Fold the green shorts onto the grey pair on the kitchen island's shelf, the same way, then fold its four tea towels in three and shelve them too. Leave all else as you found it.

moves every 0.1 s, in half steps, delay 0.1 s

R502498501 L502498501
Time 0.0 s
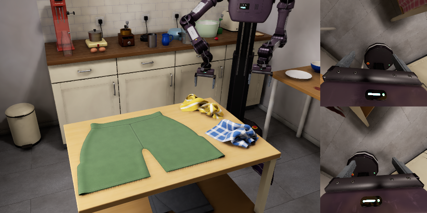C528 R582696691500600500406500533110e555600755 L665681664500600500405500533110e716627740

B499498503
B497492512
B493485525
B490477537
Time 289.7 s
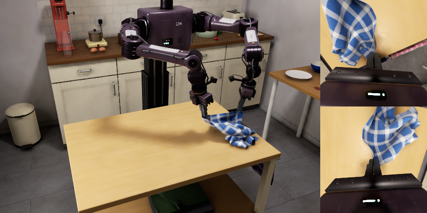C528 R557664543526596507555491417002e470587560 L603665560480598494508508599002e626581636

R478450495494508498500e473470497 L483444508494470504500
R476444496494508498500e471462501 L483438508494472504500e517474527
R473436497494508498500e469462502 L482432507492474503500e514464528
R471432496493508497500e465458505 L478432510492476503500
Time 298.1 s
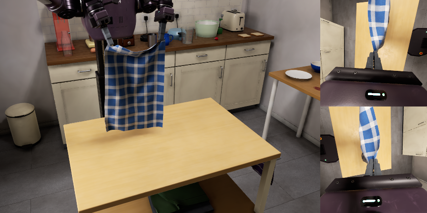C528 R449579533536592482535469412002e354520570 L499579554487592463464531588002e544522646

B488467497
B491475497
B494484498
B498492500
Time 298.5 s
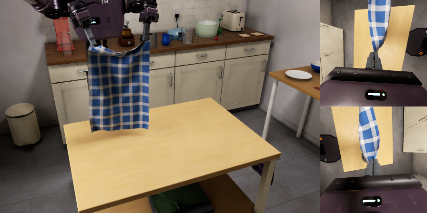C528 R434579533535592481535469411002e341520570 L485579553487592463465531589002e531522645

hold
hold
hold
hold
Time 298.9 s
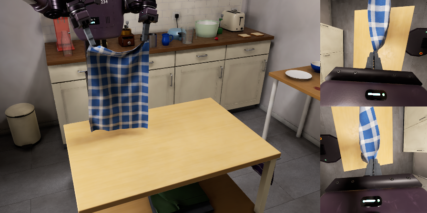C528 R436579533535592482535469412002e341520570 L488580553486592463465530589002e531522645

hold
hold
hold
hold
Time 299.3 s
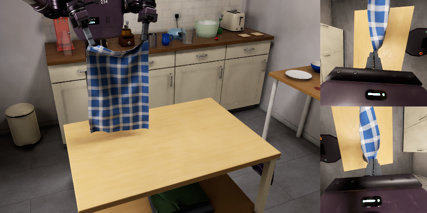C528 R435578533535592481535469412002e340520570 L486579553487592463465531589002e531522645

hold
hold
hold
R497498501 L499498502
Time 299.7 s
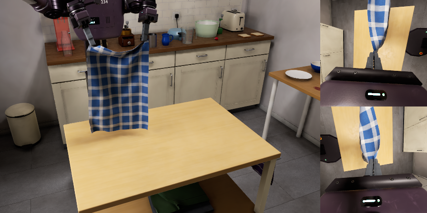C528 R436579533535592482535469412002e341520570 L487580553486592463465530589002e531522645

R500498489 L504498491
R508500473 L511498474
R514502454 L522500455
R519502441 L529502443
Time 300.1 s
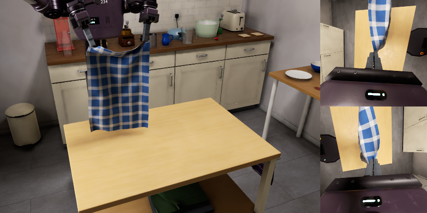C528 R438579525535592482535469411002e344520568 L490580546486592463465530589002e529522641

R520500434 L531500439
R519500436 L531498439
R518500438 L530498441
R517500440e562498492 L527498442e462498453
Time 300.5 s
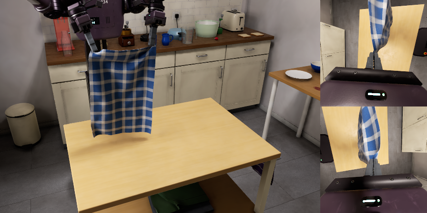C528 R443580510535592482535470411002e355521566 L498580531486592464465530589002e523522632

R517506440 L527506444e458500451
R518516443 L526516446
R512538462500500500500 L517538461
R505556483502500501500 L507556483500500500500
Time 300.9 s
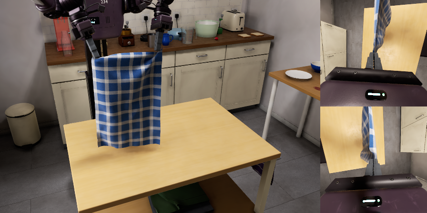C528 R446584499535592482535470411002e366523564 L502584521486592463465530589002e516523623

R497564507504500502500 L499562508502500501500
R491562526504500502500 L491560526504500502500
R486558537 L486558537504500502500
R482556542502502501500 L483556543504500502500
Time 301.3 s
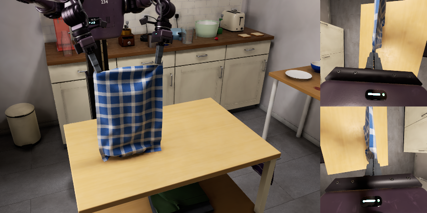C528 R445598503534593485536472411002e362529562 L501598525485593466465527590002e521530624

R481556544504500502500 L483554545
R483554543504500502500 L483556543502500501500
R483554545504500502500e479520498 L483554543504498502500e517520512
R482550547e478518499 L484552547e515514511
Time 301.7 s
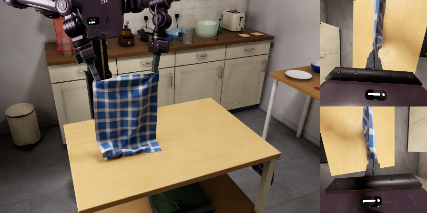C528 R441612513532594487536475410002e355534561 L497613535485593468464525590002e527535629

R479548548502500501500e477520499 L480548550502500501500e516520513
R480548550504500500500 L479546552504500502500
R479546552504500502500 L479546552504500502500
R479544552504500502500 L480546550504500502500
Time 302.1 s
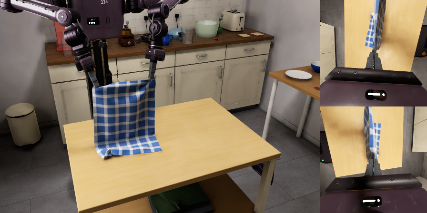C528 R437622523532594489536477410002e348538561 L493622545484594470464523590002e532539634

R479544552504500502500 L479546552504500502500
R479544554504500502500 L481542555504500502500
R479544554504500502500 L481542555504500502500
R479544554e484516502 L479542554504500502500
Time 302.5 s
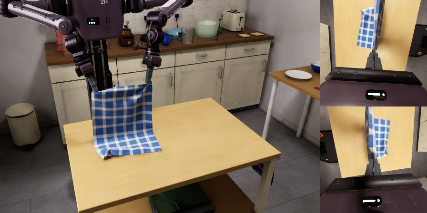C528 R432633535531595492536480409002e343543561 L488633557483595473464520591002e535544638

R479540554504500502500e484516502 L479542554504500502500
R476538555e486516503 L478538556504500502500
R476534559506500502500e490514502 L476536559506500502500
R475530563509500504500e486514503 L477530562507500503500
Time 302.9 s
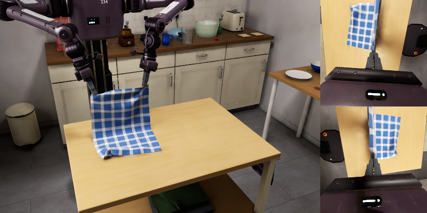C528 R428641546530595494537483408002e339546562 L484641568481595475463517592002e537548642

R474524565510500502500e485512504 L476524566510500502500
R473520567509500504500 L473520567510500502500
R473518567511500505500 L473518567509500504500e504502511
R472518569511500505500 L474518569511500505500e504506511
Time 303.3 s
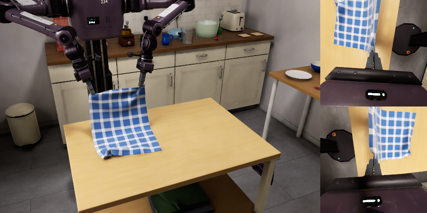C528 R422646560527596502537491407002e335549563 L478646582479596482463509592002e539549645

R472518569509500504500 L475516568511500505500e504512511
R476516566509500504500 L474516565509500504500e503512508
R479512552509500504500 L479512554507500503500
R486510537506500502500 L485508539506500502500
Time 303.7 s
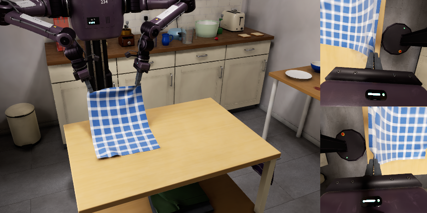C528 R417649574524597508537498407002e333551564 L473650596476596488463502593002e540551648

R491506520 L493506521
R497500507502500501500
L499498502
hold
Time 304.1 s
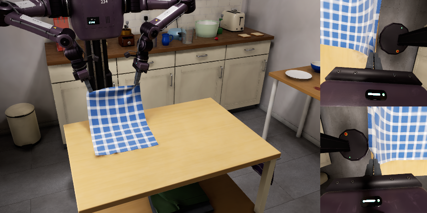C528 R416650576524597510537500407002e332551564 L472650598476596490463500593002e541552649

hold
hold
L500500500
hold
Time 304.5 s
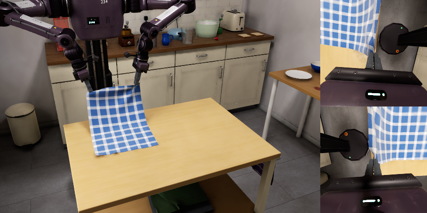C528 R416650576524597510537500407002e332551564 L472650598476596490463501593002e541552649

hold
hold
R492494508 L495494507
R487490514 L487490514
R483486519 L480484522502502501500
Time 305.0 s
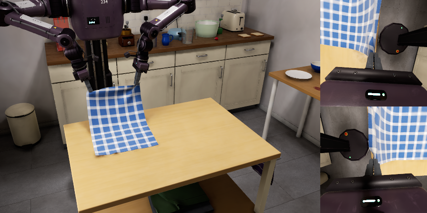C528 R415650577524597510537500407002e331551565 L471650598476596490463501593002e541552649

R477482523 L475480526
R475480526 L474478530
R475480526 L474478530
R476480525501502498500 L475480528
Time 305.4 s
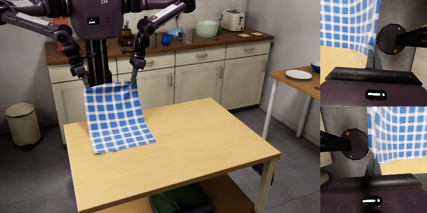C528 R410646582524597509537500407002e325550569 L466646604475596491464500593002e541551649

R477480523 L475480526501500498500
R480484520 L480484522e495490487
R487488516e493490506 L486488518e496490494
L493494510e499496497
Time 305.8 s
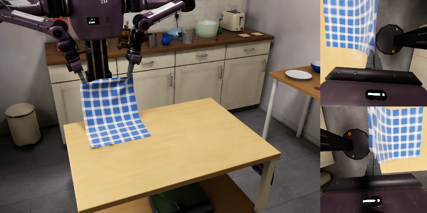C528 R406642586525596509536500407002e319549572 L461642609476597491464500593002e540549647

Le499498497
L501500503
R499498502
hold
